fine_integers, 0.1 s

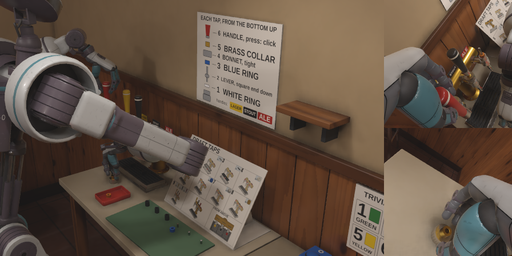R 482 238 43, 0 -5 -100, 21 98 -5, 44, tips 21 26 153, 34 90 155, 8 90 155. L 545 337 404, 0 0 -100, -73 68 0, 19, tips 21 -37 153, 33 -78 154, 8 -76 154. Camera -506 -1230 947, 66 65 -37, 70 -71 0
48217,23783,4283,3349,31178,-764,4381,2125,2610,15329,3392,9043,15466,849,9020,15453,54481,33744,40440,-12511,28809,59,1928,2140,-3745,15281,3342,-7796,15430,804,-7629,15449

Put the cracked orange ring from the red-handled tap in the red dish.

48214,23781,6883,3354,31191,-784,4100,2125,2910,15329,3392,8843,15466,949,8820,15453,54482,33732,40466,-12509,28808,62,447,2340,-6545,14381,3093,-6167,14885,809,-6336,14835
